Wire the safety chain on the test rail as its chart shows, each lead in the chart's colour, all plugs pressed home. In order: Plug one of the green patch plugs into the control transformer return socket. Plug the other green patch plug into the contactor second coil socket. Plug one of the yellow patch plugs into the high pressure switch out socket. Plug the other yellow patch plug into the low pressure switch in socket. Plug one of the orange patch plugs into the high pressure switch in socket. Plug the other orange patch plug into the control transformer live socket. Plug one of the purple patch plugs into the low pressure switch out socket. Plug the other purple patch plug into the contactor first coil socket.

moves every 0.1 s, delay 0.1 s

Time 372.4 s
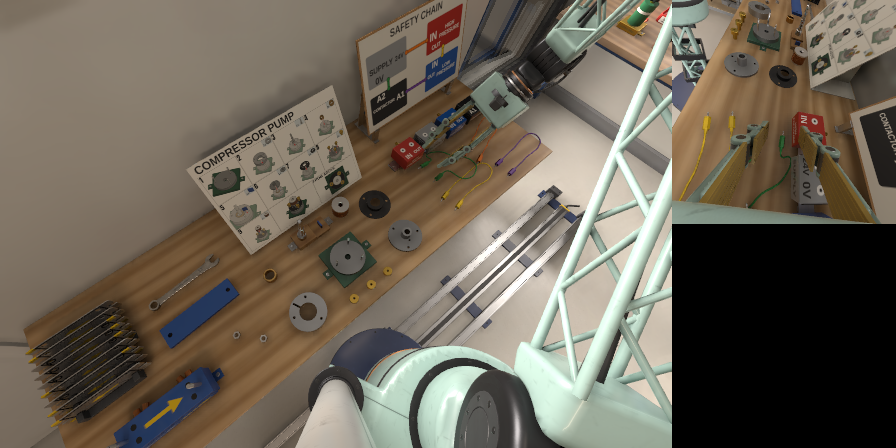C566 R576687389443581485445476580046e605513353

R499509500513504493500
R500508499508502495500
R500508500504501497500
R500507500
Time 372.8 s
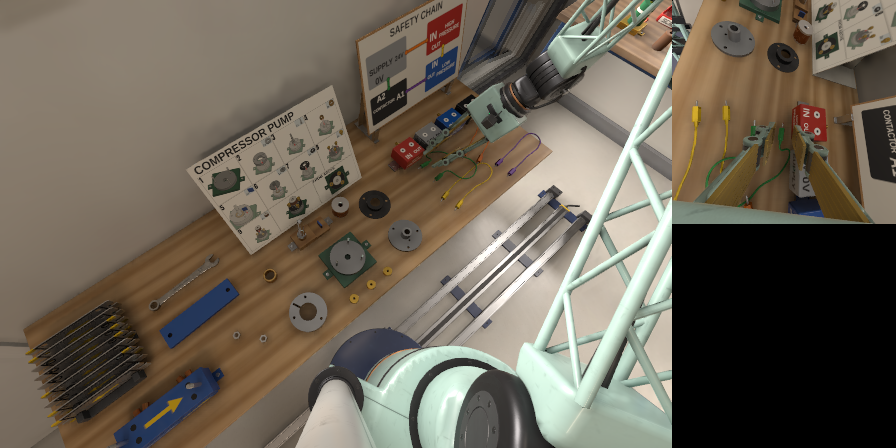C566 R576691389449586499446468578034e604508350

R500505500
R500503500
R500501500
hold
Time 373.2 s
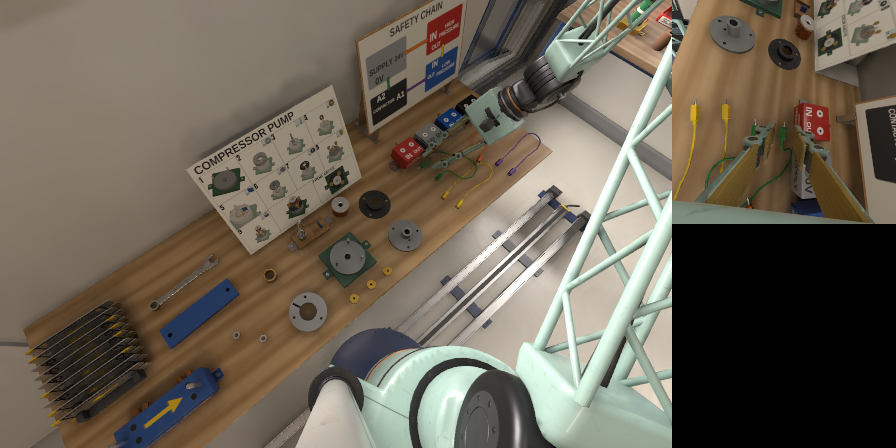C566 R576692389449586499446469578034e604509351

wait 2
R500502501500500500486
R499504501
R499505501
R499505501
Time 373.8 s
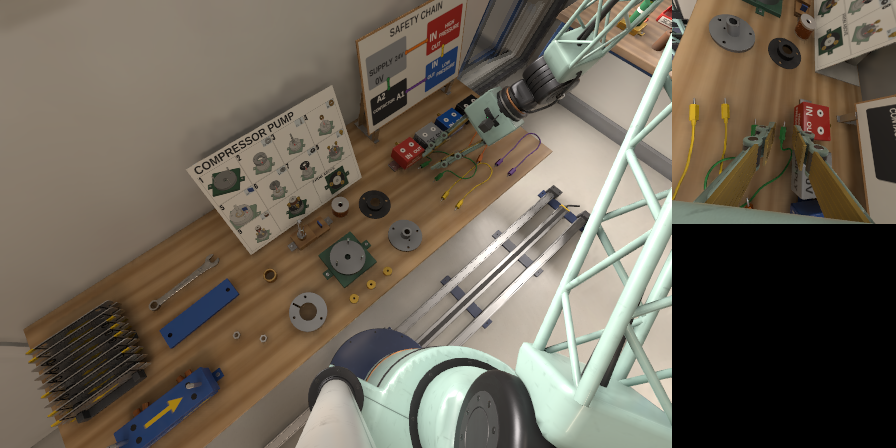C566 R576693389449586499446469578034e604510351

R499505502
R499505502
R499505501
R499505501
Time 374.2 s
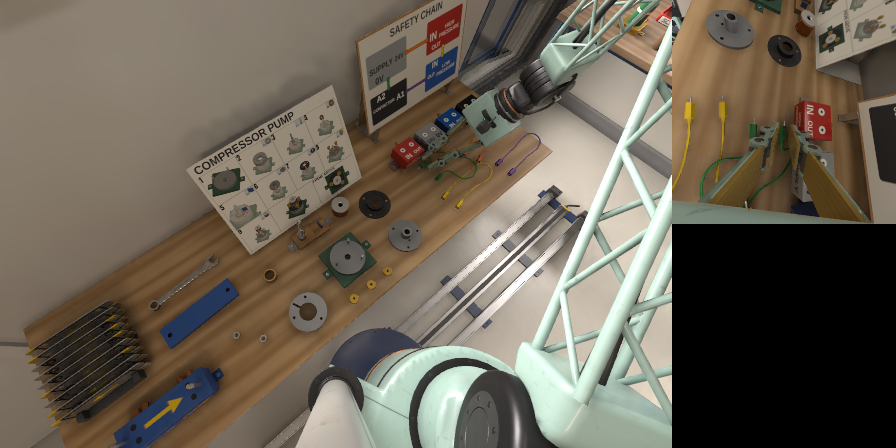C566 R576695390449586499446469578020e604512353

R499504501
R499503501
R500503500
R500504501
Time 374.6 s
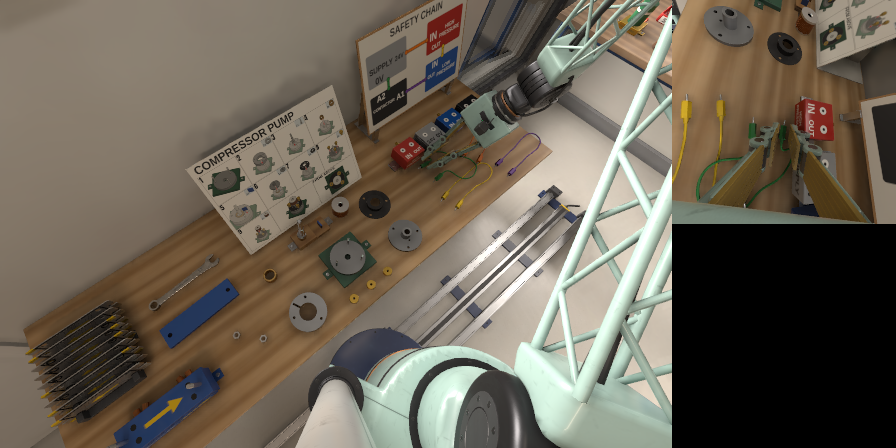C566 R575697390449586499446469578020e604513354

R499503501500501500500
R499502501
hold
R500501500
